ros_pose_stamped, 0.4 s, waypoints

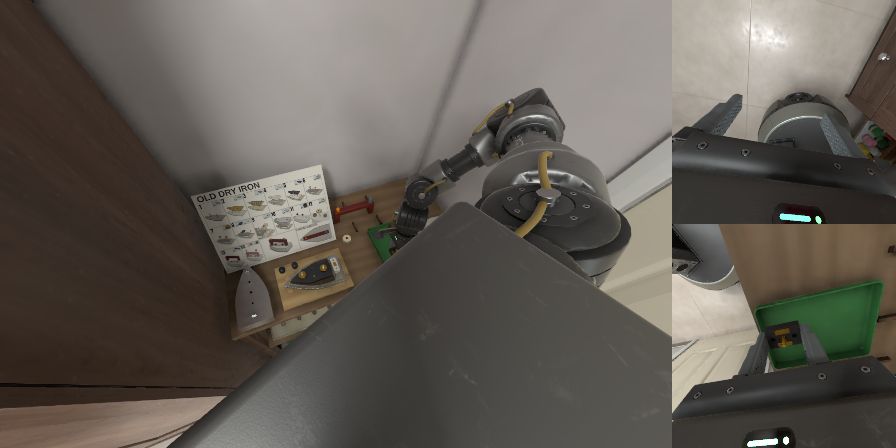R 269 -454 885, 0 0 -100, 95 -33 0, 43. L -57 451 570, 0 0 -100, 93 -36 0, 110. Base. Head -40 55. Camera 105 -46 1608, 44 -37 -82, -64 -77 0
right_pose: {position: {x: 0.2692, y: -0.4544, z: 0.8849}, orientation: {x: -0.814, y: -0.580, z: 0.000, w: 0.000}}
right_gripper: {position: 0.0434}
left_pose: {position: {x: -0.0568, y: 0.4515, z: 0.5695}, orientation: {x: 0.826, y: 0.564, z: 0.001, w: 0.001}}
left_gripper: {position: 0.1100}
base: {forward: 0.0000, left: 0.0000, turn_left: 0.000}
head: {pan: -0.697, tilt: 0.959}

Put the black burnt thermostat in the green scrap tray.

right_pose: {position: {x: 0.2705, y: -0.4524, z: 0.8742}, orientation: {x: -0.817, y: -0.577, z: 0.000, w: 0.000}}
right_gripper: {position: 0.0375}
left_pose: {position: {x: -0.0569, y: 0.4515, z: 0.5695}, orientation: {x: 0.826, y: 0.564, z: 0.001, w: 0.001}}
base: {forward: 0.0001, left: 0.0000, turn_left: 0.001}
